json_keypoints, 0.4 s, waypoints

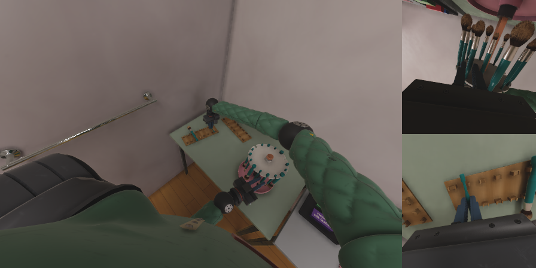R 814 232 806, 0 -1 -100, -76 65 0, 8. L 461 -142 922, 75 -66 0, 66 75 0, 16. Base. Camera 133 31 1565, 59 25 -77, 38 -92 0
{"right": {"points": [814.4, 232.6, 926.3, 824.6, 222.6, 806.3, 803.1, 240.9, 806.3]}, "left": {"points": [371.5, -62.9, 921.9, 473.2, -129.0, 922.0, 449.7, -155.6, 922.0]}, "base": [0.0, 0.0, 0.000]}

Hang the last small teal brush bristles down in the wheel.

{"right": {"points": [819.2, 150.9, 973.5, 794.5, 124.8, 858.2, 782.6, 148.9, 858.4]}, "left": {"points": [322.6, -41.3, 981.2, 424.4, -107.3, 981.3, 400.9, -134.0, 981.3]}, "base": [-0.1, 0.0, 0.000]}
